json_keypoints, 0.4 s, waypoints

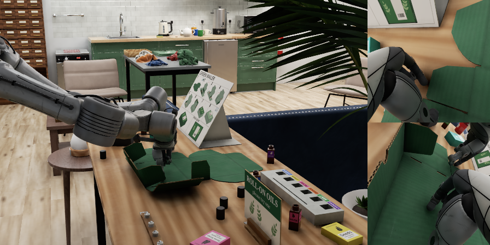R 632 -41 13, 1 1 -100, 22 98 1, 45, tips 11 0 128, 18 77 130, 7 47 80, -11 44 71. L 707 175 11, -17 -19 -97, -64 -72 25, 27, tips 15 -20 122, 17 -81 123, 7 -47 80, -11 -43 71. Base. Camera 330 -1429 571, 26 93 -26, 96 -27 -1
{"right": {"points": [630.5, -42.1, 133.2, 625.0, -72.9, 12.8, 639.3, -9.1, 13.6], "thumb": [10.9, 0.2, 127.8], "index": [18.1, 77.0, 129.9], "middle": [6.6, 46.6, 80.0], "ring": [-11.0, 43.5, 71.3]}, "left": {"points": [727.2, 197.2, 126.8, 691.7, 157.8, 16.6, 722.2, 192.1, 4.7], "thumb": [14.7, -20.3, 122.0], "index": [16.5, -81.0, 123.1], "middle": [6.7, -47.0, 80.0], "ring": [-10.7, -43.5, 71.4]}, "base": [0.0, 0.0, 0.000]}

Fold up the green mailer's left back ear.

{"right": {"points": [628.8, -43.4, 113.4, 620.4, -81.5, -6.6, 637.7, -5.6, -6.6], "thumb": [11.8, 2.8, 128.0], "index": [15.0, 108.3, 131.1], "middle": [6.8, 46.7, 80.5], "ring": [-11.0, 43.5, 70.6]}, "left": {"points": [729.5, 181.3, 125.5, 693.3, 141.3, 15.8, 723.7, 175.6, 3.5], "thumb": [15.0, -20.7, 122.0], "index": [16.2, -80.5, 123.2], "middle": [6.4, -46.9, 80.4], "ring": [-10.7, -43.5, 71.9]}, "base": [0.0, 0.1, 0.000]}
